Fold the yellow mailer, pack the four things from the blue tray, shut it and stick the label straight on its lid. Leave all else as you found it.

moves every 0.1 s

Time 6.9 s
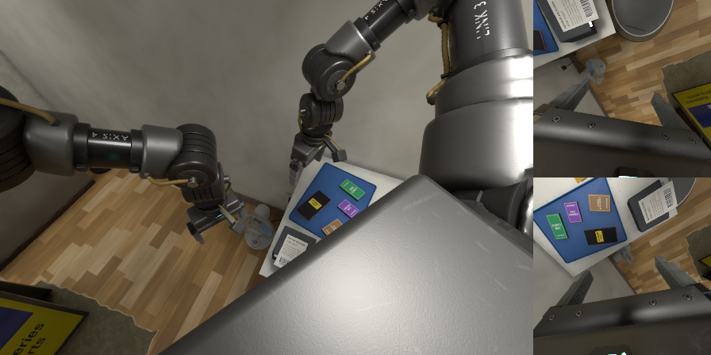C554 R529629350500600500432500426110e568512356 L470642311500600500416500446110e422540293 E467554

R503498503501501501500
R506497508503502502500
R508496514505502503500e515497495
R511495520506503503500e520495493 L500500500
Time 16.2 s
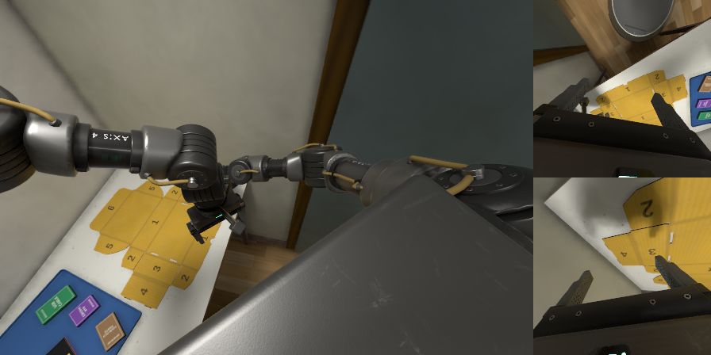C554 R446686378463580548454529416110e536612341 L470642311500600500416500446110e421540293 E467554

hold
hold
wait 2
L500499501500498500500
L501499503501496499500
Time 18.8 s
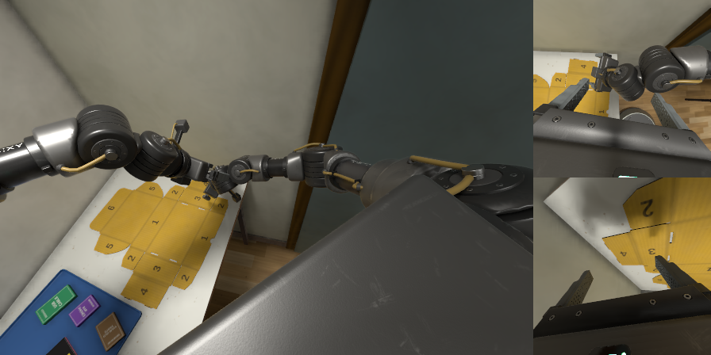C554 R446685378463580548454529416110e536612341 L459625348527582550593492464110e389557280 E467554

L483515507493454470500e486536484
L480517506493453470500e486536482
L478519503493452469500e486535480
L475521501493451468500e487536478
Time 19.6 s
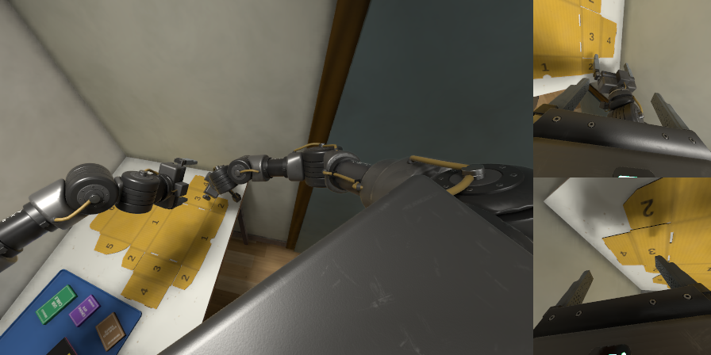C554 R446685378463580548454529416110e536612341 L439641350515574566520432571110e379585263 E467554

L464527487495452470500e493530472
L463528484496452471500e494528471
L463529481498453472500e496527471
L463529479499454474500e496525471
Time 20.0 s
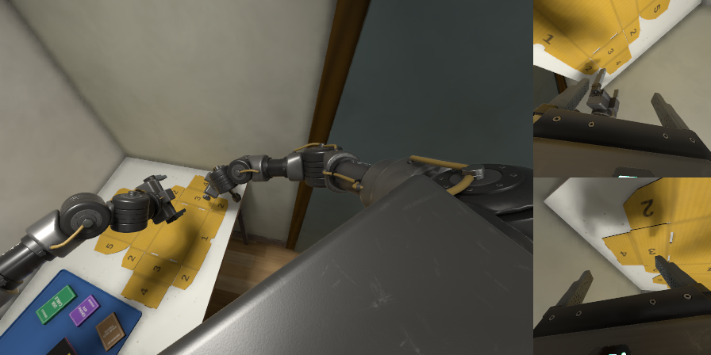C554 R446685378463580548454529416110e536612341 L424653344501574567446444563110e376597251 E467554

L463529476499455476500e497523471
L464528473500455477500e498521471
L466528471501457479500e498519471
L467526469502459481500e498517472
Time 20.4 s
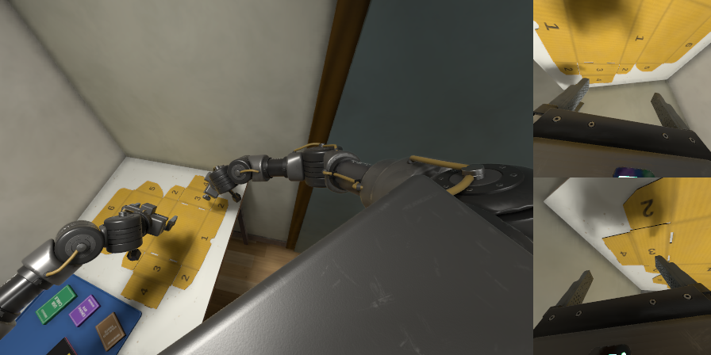C554 R446685378463580548454529416110e536612341 L409664333485577562406470515110e375606239 E467554

L468525468503460483500e499515473
L470523467503462485500e499514474
L472521468504464487500e500512476
L474520468504466489500e500510477
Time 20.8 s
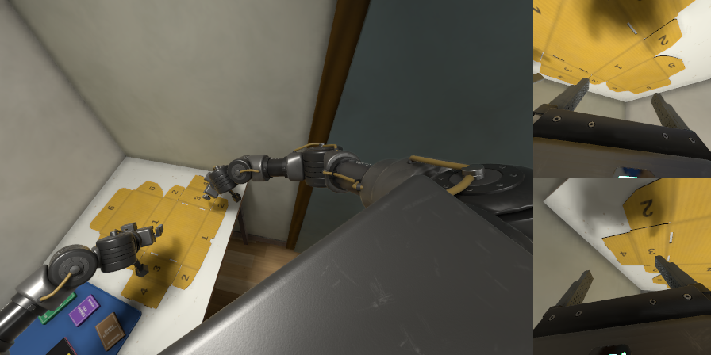C554 R446685378463580548454529416110e537612341 L397674321471580553408491462110e375611229 E467554

L476518469504469490500e501508478
L479516470504471492500e501508479
L481514471504474493500e501507481
L483513473504476495500e500506483
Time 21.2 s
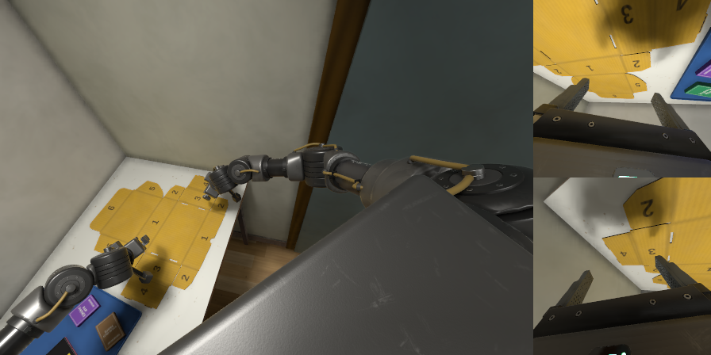C554 R446685378463580548455529416110e536612341 L388681308461581543431505428110e375615220 E467554

L485510477504479496500e500504486
L488509479503482496500e500503488
L490507482503485497500
L492506485502488498500
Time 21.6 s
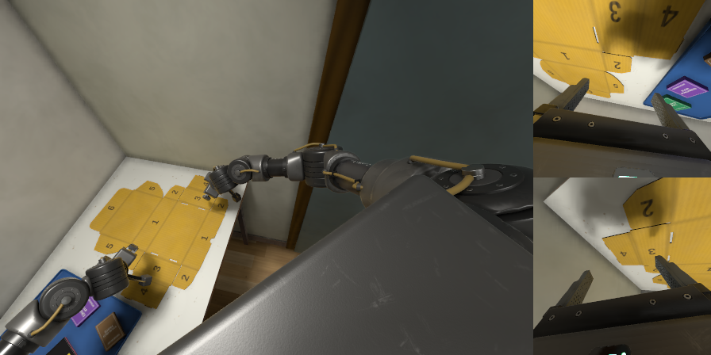C554 R446685378463580548454529416110e536612341 L382685300455582536452512413110e375616215 E467554

L494504489502491499500
L496502493501494499500
L498501496
L499500499500499500500
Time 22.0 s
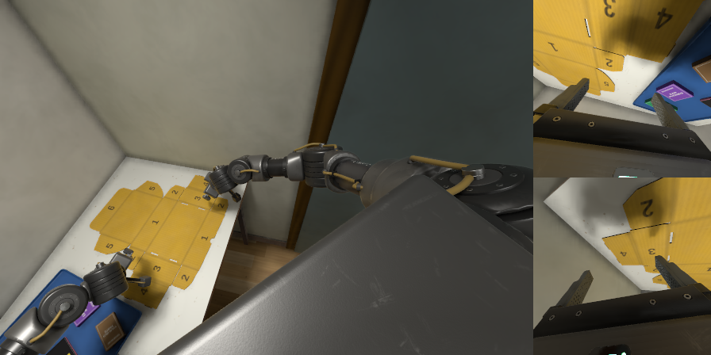C554 R446685378463580548454529416110e537612341 L380686296453582533461514409110e376617212 E467554

hold
hold
E505500
E525501
E556502
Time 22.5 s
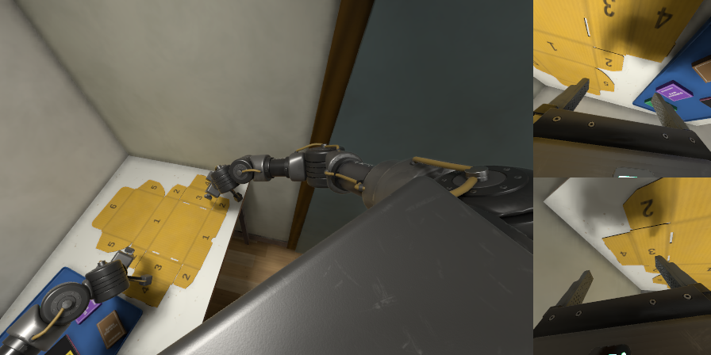C554 R450685379464580549452529417110e539612340 L382686299454582534459514410110e375617216 E468554

E590504
E618505
E632505
E630505
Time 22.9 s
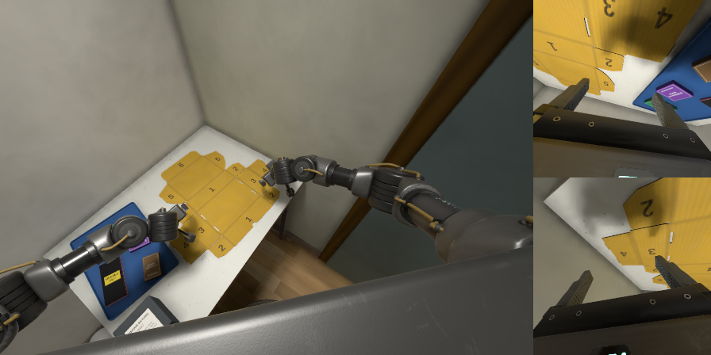C555 R517685386488580559422529445110e581612313 L422685343473582551424514436110e380617270 E493555

E612504
E580503
hold
hold
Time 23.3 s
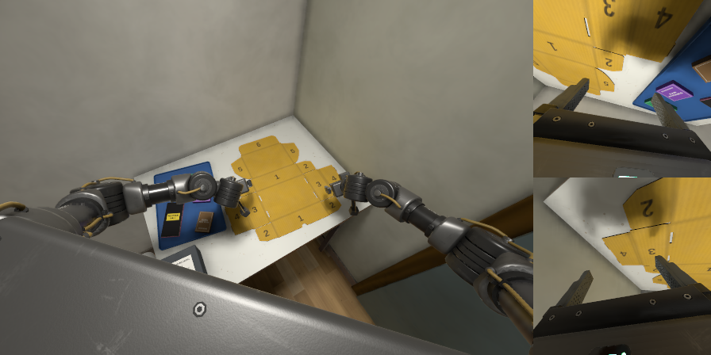C556 R576685367512580559406529480110e606611274 L471685364495582557405514471110e404617313 E516556

hold
hold
hold
hold
hold
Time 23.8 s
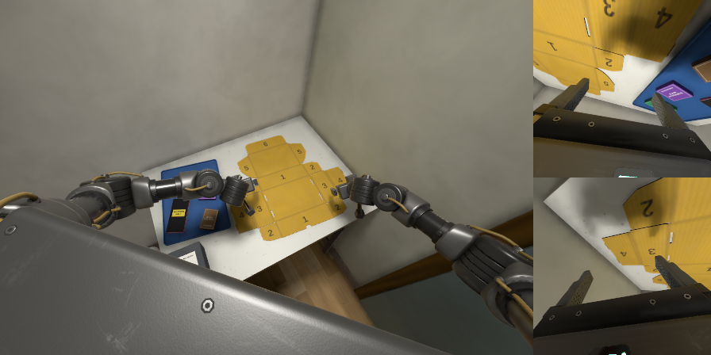C556 R579685365513580559406529482110e607611272 L474685365496582557405514473110e406617315 E518556

R505514499500500500460 L498515502500500500460
R509529498500501500460 L497530504500501500460e506491514
R509539497500501500460 L497538504501501500460e511493514
R504536499500500500460 L499535503501501500460e513499507
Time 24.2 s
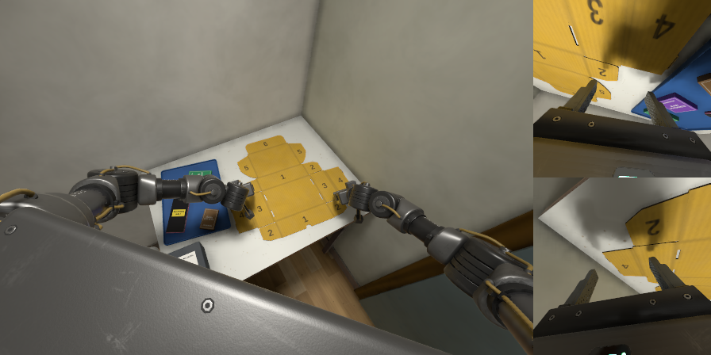C556 R582696365514580559406529483083e604614272 L473696366496581558405514474078e408614319 E518556

R502523500500500500460 L500523500500500500460e510502502
R500508500500500500460 L500508499500500500460e504501500
R500500499500500500460 L500500499500500500460
R500500499500500500460 L500500499500500500460
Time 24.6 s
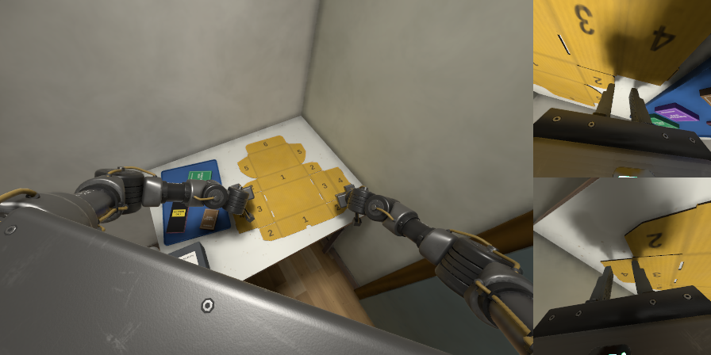C556 R582700365514580559406529483027e601615273 L473701366496581558405514474020e411615320 E518556

R500500500500500500466
R500501500
R499504500 L500504500
R499508500 L500508500
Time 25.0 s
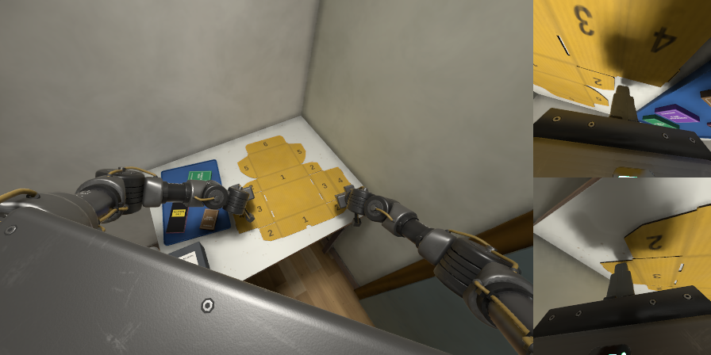C556 R582701365514580559406529483000e600615272 L473702366496581558405514474000e411615319 E518556

R500510500 L500510500
R501510499 L500509500
R500506499 L500506500
hold
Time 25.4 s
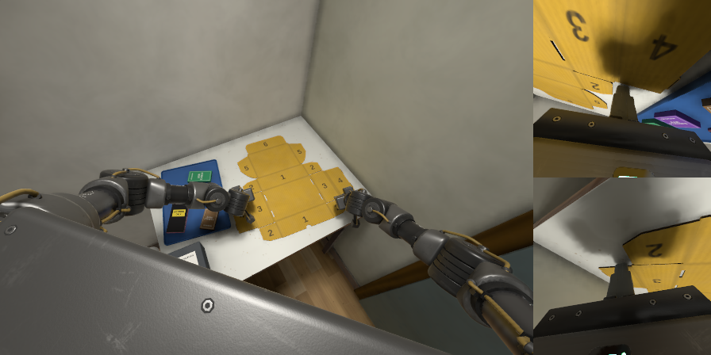C556 R582704365514580559406529483000e598617273 L473704367496581558405514473000e413616320 E518556

R500503500
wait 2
R496502502 L504502498
R494502502 L508502494
R498502498500499500500 L514502485499499499500
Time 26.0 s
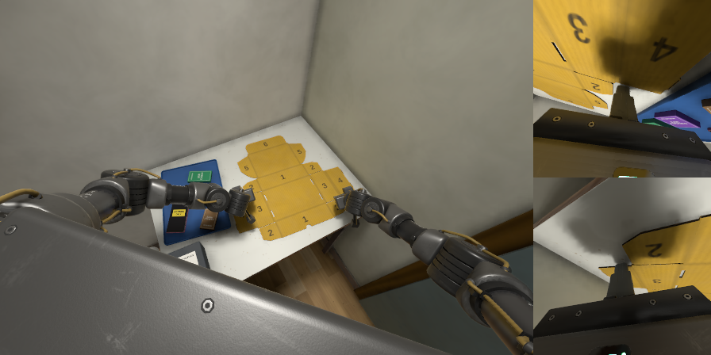C556 R582704365515580559406529483000e597617274 L474704366496581559405514473000e414617320 E518556

R505502492500497501500 L517502477499498499500
R513502486500496500500 L518502472499497500500
R518502483499496500500 L519502469499497500500
R518502483499497500500 L519502469499497500500
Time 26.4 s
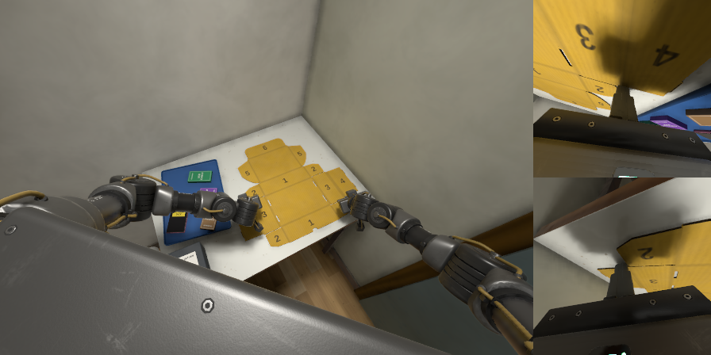C556 R585704361511579560407529479000e604617269 L480704357493581559406514469000e418620317 E518556

R518502484499497500500 L519502469499497499500
R517502485499496500500 L518502471498497499500
R517502485499496500500e520495489 L519502471498497499500
R517501484499497499500e519494489 L519502470498497499500
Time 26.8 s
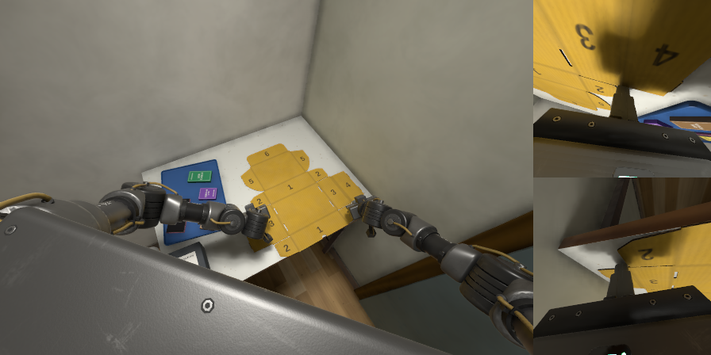C556 R591704355508579560408529474000e611615264 L487704346490581558407514465000e423624314 E518556

R517501484500497499500 L520502468499497499500
R517501484500497500500 L520502469499497499500
R515500485499497500500 L518500471499497500500
R513491489 L509492481
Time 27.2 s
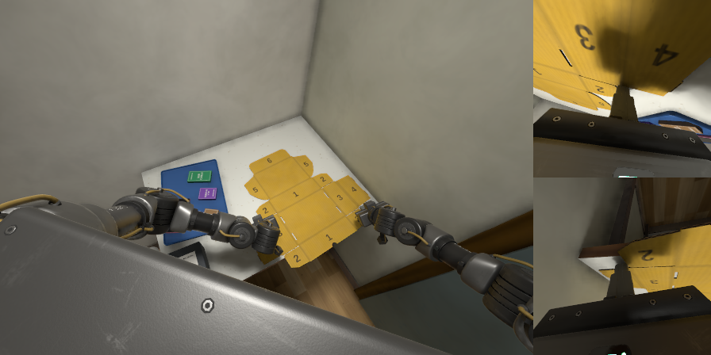C556 R597704349506579561409529471000e618613258 L493704335488581558409514461000e430626311 E518556

R509482495 L500483493
R506483500500500500500 L495484501
R501493501
hold
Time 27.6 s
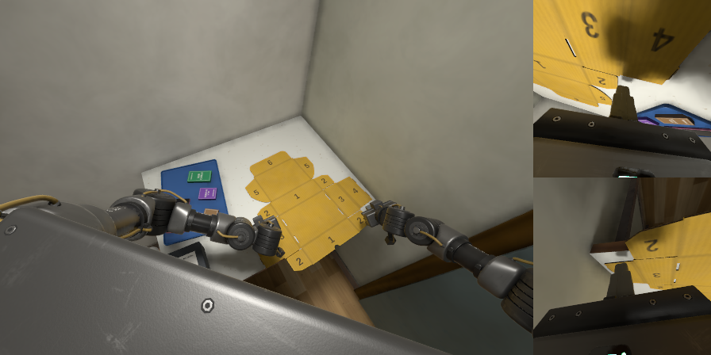C556 R600699348505580560409529470000e622611256 L493699334488581557409514460000e428626311 E518556

hold
hold
hold
R498499493503493496540 L502498497
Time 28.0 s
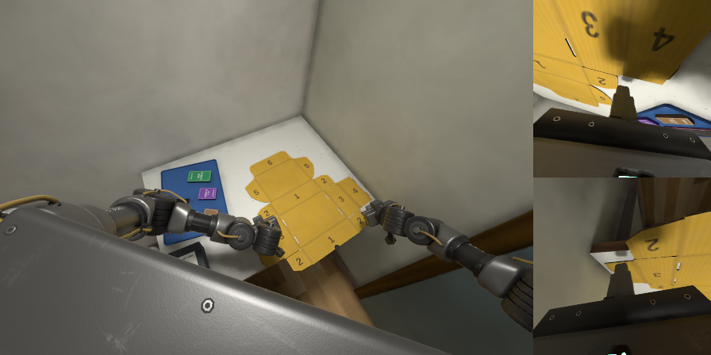C556 R600699348505580560409529470000e622611256 L493699334488581557409514460000e427626311 E518556

R497498487506487493540 L504496495499501500500
R497499483507484491540 L506495493499502500500
R497498484507483491529 L506495492
R497498484507483490500e510496488 L506495493500502500500
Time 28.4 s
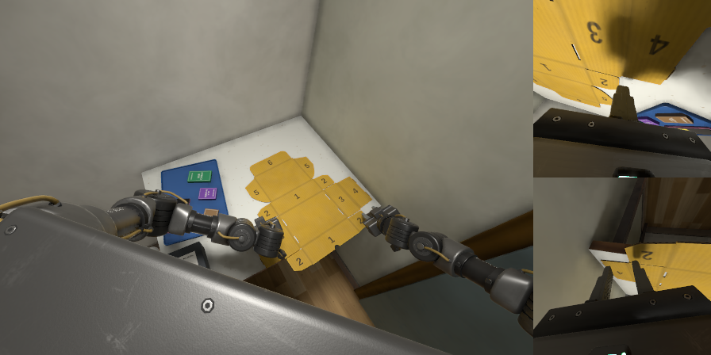C556 R599698343501574567421542456042e626610251 L495697331489582556409514462000e428627311 E518556

R497499485508484491500e510496489 L505495494499502500500
R496499485508484491500e508497489 L505496494499502501500
R497499484507484491500 L506496494
R496498483507483491500 L507495493500502500500
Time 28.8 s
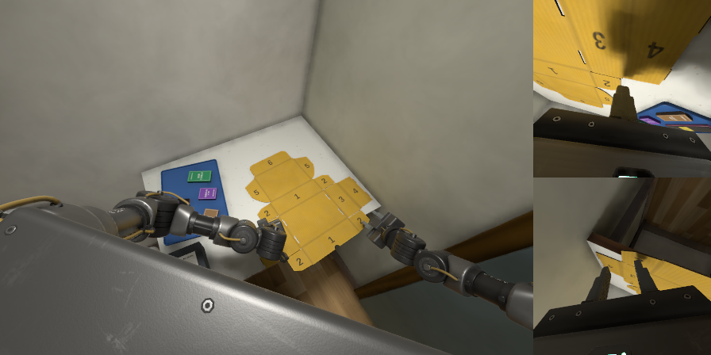C556 R597697336495567574439556444043e630608246 L497696329489582556408513464000e430627310 E518556

R496499484507483491500 L506495493499502500500
R496499483508484491500 L505495494499502500500
R495499484508484491500 L505496494
R493500484507484491500 L505495494500502500500
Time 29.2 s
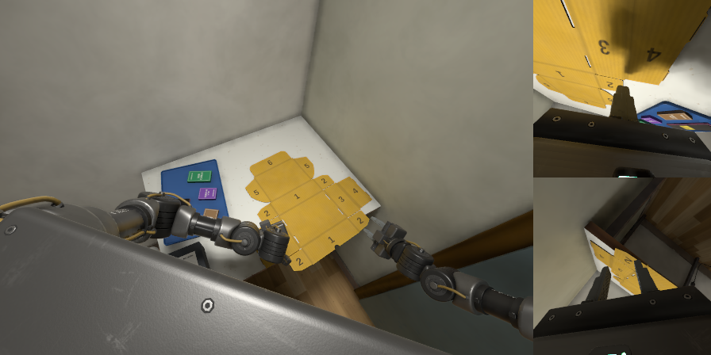C556 R596697329485561578461569439043e632608242 L499694326491583555407512466000e431628310 E518556

R491501485507483491500 L506495493499502501500
R486505485507483491500 L506495494499502501500
R483507486508484491500 L506496493
R479509487507484491500 L506495494500502500500
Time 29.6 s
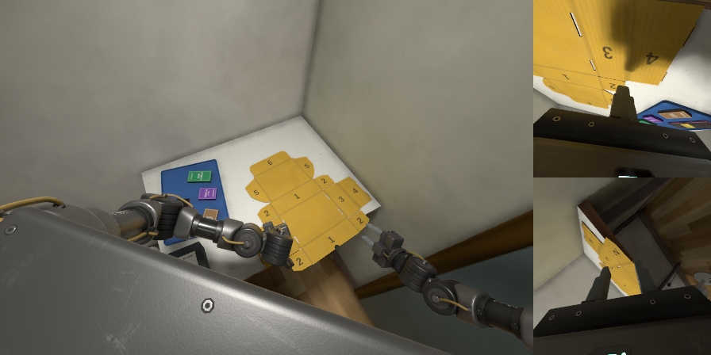C556 R590699324474556579485578440043e631609240 L502692324491583555406511468000e432628309 E518556

R477510488507484491500 L506495494
R478510488507484491500 L505495494499502501500
R477510486507484491500e491508506 L505496493
R478510487507484491500 L505496493499502500500
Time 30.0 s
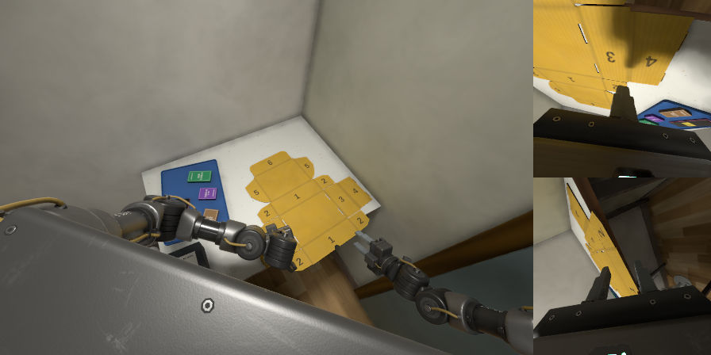C556 R581703318464552577508585447043e628613241 L504690321492584554405510470000e434629308 E518556

R476510491507484491500 L506495494e503503495
R472508508506488493500 L506495494500502500500
R470503524504492496460 L506495494
R479498522501496498460 L505496493499502501500
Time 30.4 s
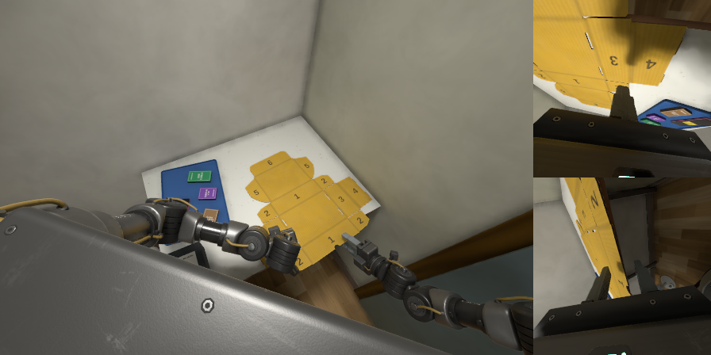C556 R571706321455549574525587457043e622616247 L506688318494584554404510473000e435630307 E518556

R492493510500499499460 L505496494
R500491501500500500465 L505495493499502501500
R501490499500500500500 L506494493
R501490499 L506495493499502500500
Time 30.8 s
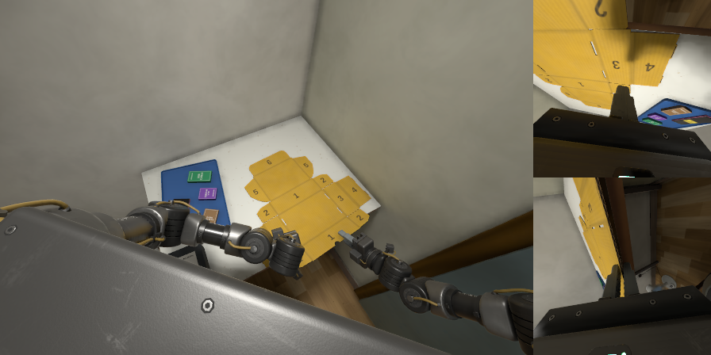C556 R568702324454549574526587459006e623615249 L508686316494584553404509475000e437631305 E518556

R501493498 L506496495
R501497499 L504497497
R500499500
hold
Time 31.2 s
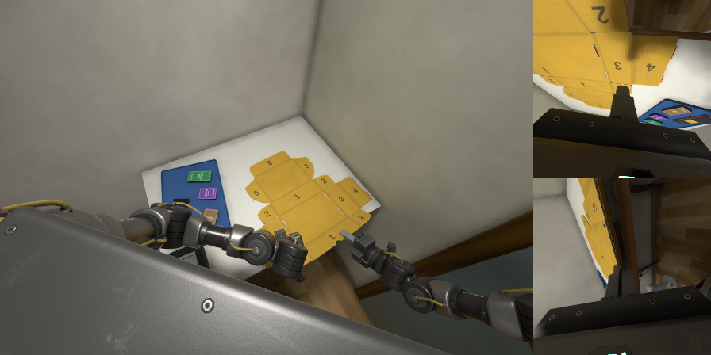C556 R569700323455549574526587458003e625613248 L510685314495585553403509476000e438631304 E518556

hold
hold
R498499502493501496500 L501501498500501500500
R495497504486502492500 L504501496500502500500
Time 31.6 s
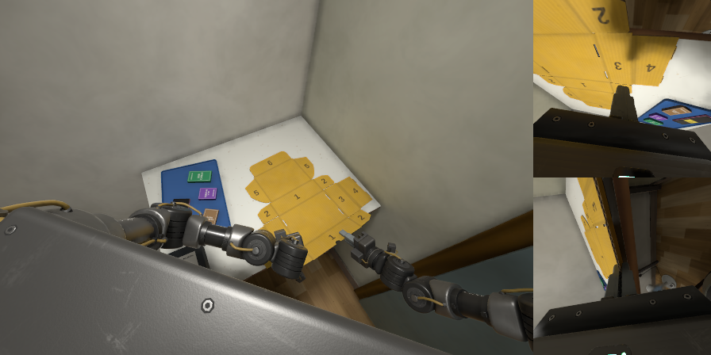C556 R568700323456552573527586456003e625612249 L510685314495585553403509476000e438631304 E518556

R494496506483502490500 L505501495500503500500
R494496506482502490500e505475530 L505501496
R495495505482502490500e501475532 L505501495500502500500
R495495505482502490500 L505501495500502500500
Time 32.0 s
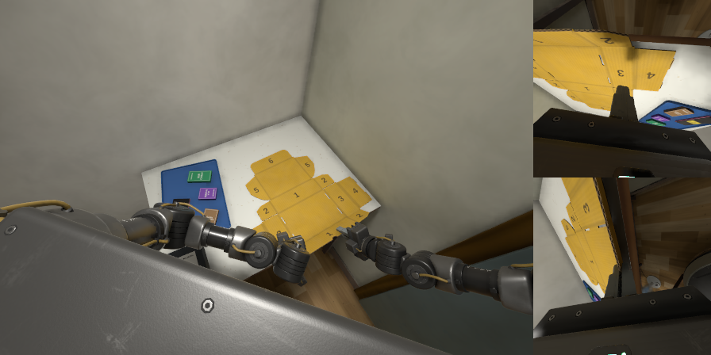C556 R566698326466572561535570437003e628603259 L512685312496585553403509479000e440631304 E518556

R495496505482501490500 L505500495500502500500
R495496506482502490500 L505500495500502500500
R495496506482502490500 L505501495500502500500
R495497506482502491500 L505501495500503500500
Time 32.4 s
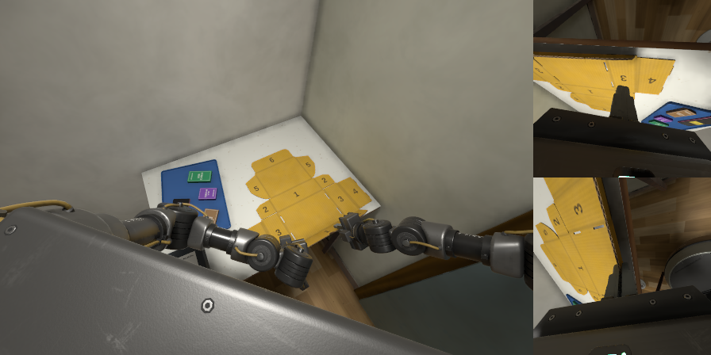C556 R564696328477587543541549423003e623596272 L514686310498585553402509482000e442631304 E518556

R495498506482502491500 L505501495
R495500506482502491500 L505501495500502500500
R495500507482502491500 L506501495500502500500
R495501506482503491500 L506501495500502500500
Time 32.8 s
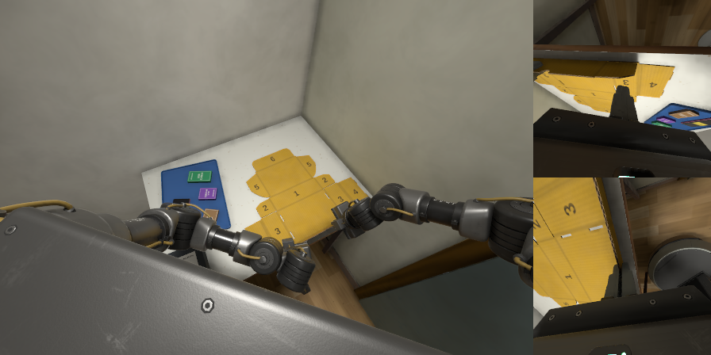C556 R562696330489597522543524413003e611592285 L516686308500585553401509486000e444631304 E518556

R495501506482503491500 L505501495500502500500
R495502506483503491500 L504504495500502500500
R496502504488502494500 L503520498
L501534502
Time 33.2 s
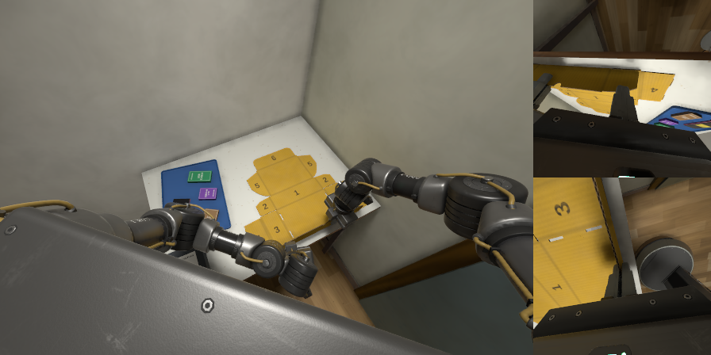C556 R561695332500600501542501409003e595590296 L518689306501585553401509488000e446631304 E518556

L494528513
L490512525
L490501533
L495500535
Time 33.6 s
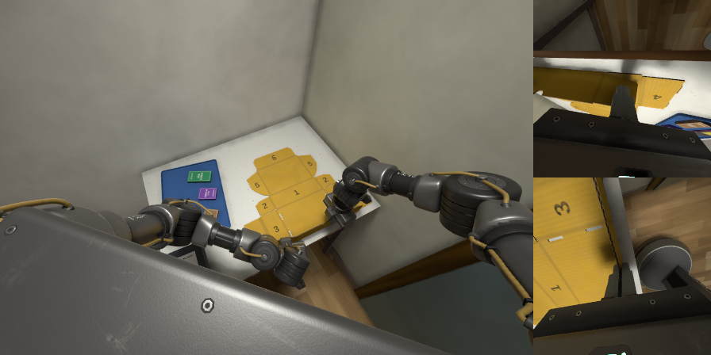C556 R560695333500600501542501409003e594590296 L515696314501584554401508488000e443630307 E518556

L505500534
L515500532500500500500
L525499526
L530499519
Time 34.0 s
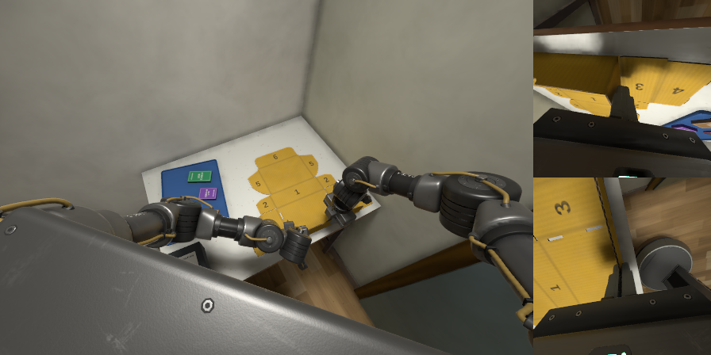C556 R560695333500600501541500409003e594590296 L520696326501585553401508488000e446629307 E518556

L534499509
L534499501
L523500497
L510500497
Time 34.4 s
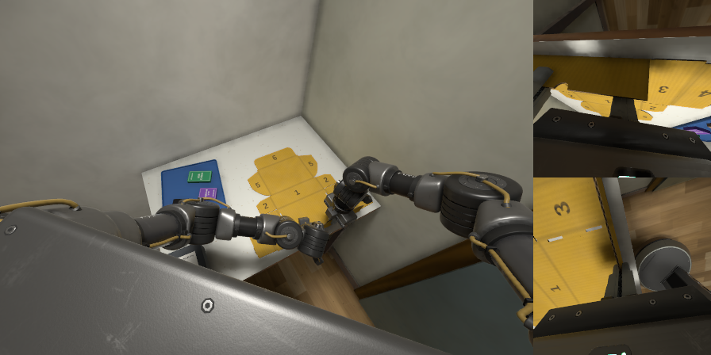C556 R561695332501600501542500409003e594590296 L532696329500585553401508488000e457629306 E518556

hold
hold
hold
L502477498
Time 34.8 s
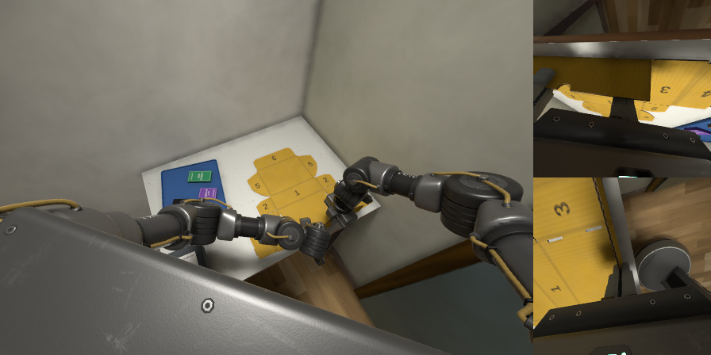C556 R561695332501600500542500409003e595590296 L532696329501585553401508488000e457629306 E518556

R497502499500502501500 L499458500499501499500
R495500498500507501500 L485463509497503494500
R492498496499513500500 L470485519494505489500
R490499496499516500500 L461497525492506485500
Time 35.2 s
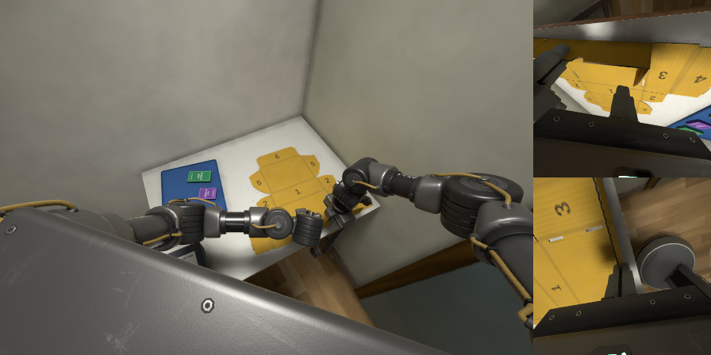C556 R559695332500600501535501406003e594591296 L527684332509587549402515491000e445631305 E518556

R489501496499515500500 L459498526492507484500e436511479
R494502496499510500500 L460498525493507484500
R499501499 L462498525493507484500
L462498525493507484500e461499486
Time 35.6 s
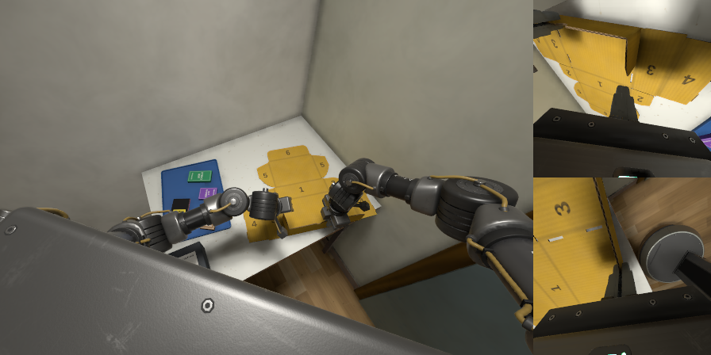C556 R557695331501600501521500402003e594593295 L512683342533587537407537498000e424635295 E518556

R501500500499500501500 L461498526493507485500e461490502
R501497501498500505500e508495499 L460498526492506485500e461484510
R503493501498500509500 L461500526492506485500
R505490501497500511500 L465510527495504489500
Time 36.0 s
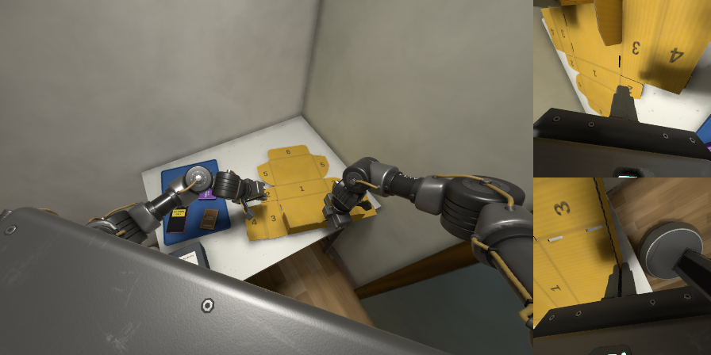C556 R558694331495600499521500402003e597591294 L497683352553581525416555501000e409630297 E518556

R505490500497500511500 L471522527497503494500
R503494500498501508500 L481536522
L492541517
L512538511
